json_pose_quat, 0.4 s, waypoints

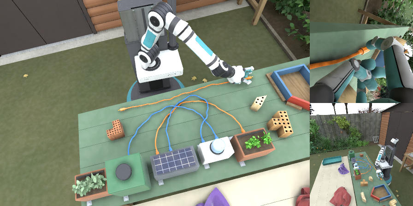R 380 539 20, -4 77 -64, 56 55 62, 41, tips 0 30 95, 27 -9 147, 16 22 108, -17 23 146, 16 4 113. Base. Camera 986 -10 1028, -48 -1 -88, 16 98 -10
{"arm": {"position": [0.380, 0.539, 0.020], "rotation": [0.144, -0.257, -0.869, -0.398], "gripper": 0.041, "thumb": [0.000, 0.030, 0.095], "index": [0.027, -0.009, 0.147], "middle": [0.016, 0.022, 0.108], "ring": [-0.017, 0.023, 0.146], "little": [0.016, 0.004, 0.113]}, "base": [0.000, 0.000, 0.000]}

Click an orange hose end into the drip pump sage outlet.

{"arm": {"position": [0.380, 0.539, 0.010], "gripper": 0.040, "thumb": [0.000, 0.028, 0.100], "index": [0.028, -0.009, 0.147], "middle": [0.016, 0.022, 0.109], "ring": [-0.017, 0.023, 0.147], "little": [0.019, 0.006, 0.107]}}
